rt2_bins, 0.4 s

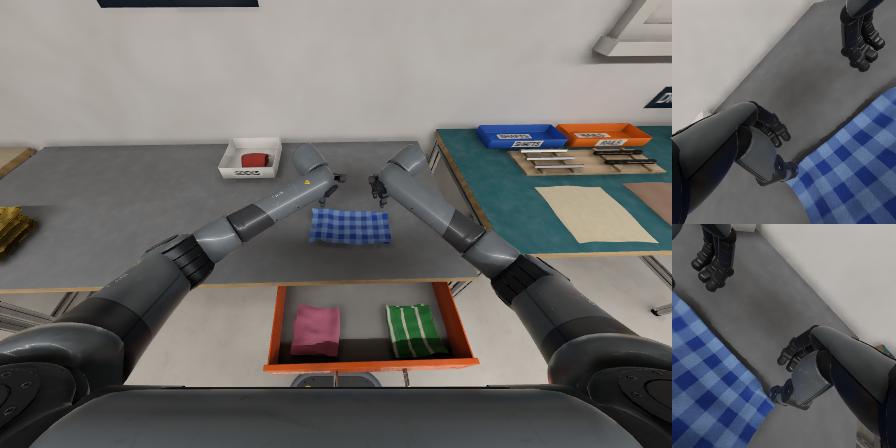R 667 -152 865, -12 -3 -99, 98 17 -13, 34, tips 17 21 124, 26 72 125, 6 72 125, -15 73 121. L 672 40 866, -12 2 -99, -98 15 12, 34, tips 16 -22 124, 26 -72 125, 6 -72 125, -15 -73 121. Base. Head 0 52. Camera 125 0 1419, 62 0 -79, 0 -100 0

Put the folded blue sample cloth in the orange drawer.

0 118 129 134 129 125 157 124 128 125 128 128 131 128 128 131 128 128 131 128 125 127 134 128 125 96 122 128 132 128 128 124 128 128 124 128 128 125 128 128 128 128 128 128
